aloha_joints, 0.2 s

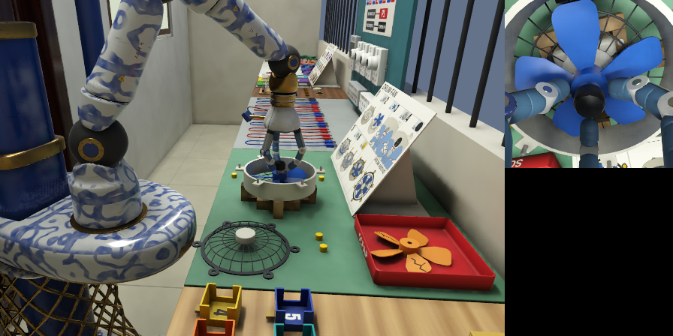R joints -26 19 22 109 -9 54 -11, 358 292 907, 0 0 -100, 45 89 0, 39, tips 0 -27 146, 24 14 147, -24 14 146. Torso joints 454. Base. Camera 612 -569 1256, -33 87 -38, 93 36 1
[-0.450, 0.329, 0.391, 1.907, -0.160, 0.935, -0.191, 0.27, 0.000, -0.027, 0.146, 0.024, 0.014, 0.147, -0.024, 0.014, 0.146, 0.454, 0.000, 0.000, 0.000]

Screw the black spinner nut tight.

[-0.360, 0.345, 0.496, 1.904, -0.197, 0.943, -0.701, 0.28, 0.000, -0.027, 0.146, 0.023, 0.014, 0.147, -0.025, 0.014, 0.146, 0.454, 0.000, 0.000, 0.000]
